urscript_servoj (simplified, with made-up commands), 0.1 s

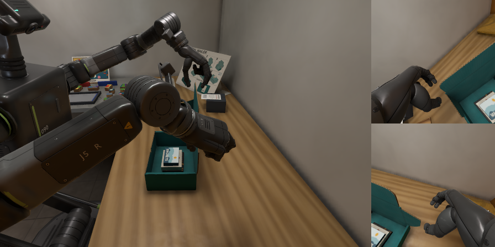R joints 109 51 -81 86 91 -64 44, 620 -208 244, -1 43 -90, 100 3 0, 50, tips 15 14 124, 23 79 125, 6 79 125, -10 40 66, -22 39 60. L joints 118 34 -82 84 80 -81 48, 606 125 288, -1 -9 -100, -99 10 0, 37, tips 15 -21 125, 24 -72 125, 7 -72 125, -9 -40 65, -21 -39 59. Torso joints 188. Base. Camera 573 -594 539, -1 86 -51, 100 0 -1
right: servoj([1.9058, 0.8859, -1.4111, 1.5053, 1.5928, -1.1101, 0.7679])
right: rq_move(122)
right: set_thumb([0.015, 0.014, 0.124])
right: set_index([0.023, 0.079, 0.125])
right: set_middle([0.006, 0.079, 0.125])
right: set_ring([-0.010, 0.040, 0.066])
right: set_little([-0.022, 0.039, 0.060])
left: servoj([2.0547, 0.5847, -1.4225, 1.4664, 1.4050, -1.4145, 0.8340])
left: rq_move(158)
left: set_thumb([0.015, -0.021, 0.125])
left: set_index([0.024, -0.072, 0.125])
left: set_middle([0.007, -0.072, 0.125])
left: set_ring([-0.009, -0.040, 0.065])
left: set_little([-0.021, -0.039, 0.059])
set_torso([0.188])
set_base([0.000, 0.000, 0.0000])

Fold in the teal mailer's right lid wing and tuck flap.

right: servoj([1.8300, 0.9253, -1.4154, 1.4985, 1.6570, -0.9800, 0.7561])
right: set_middle([0.007, 0.080, 0.125])
right: set_ring([-0.010, 0.040, 0.065])
right: set_little([-0.021, 0.039, 0.059])
left: servoj([2.0969, 0.4453, -1.4773, 1.4209, 1.3730, -1.4475, 0.9074])
left: rq_move(159)
left: set_index([0.024, -0.073, 0.125])
left: set_middle([0.007, -0.072, 0.126])
left: set_ring([-0.009, -0.040, 0.066])
set_base([0.000, 0.000, 0.0001])
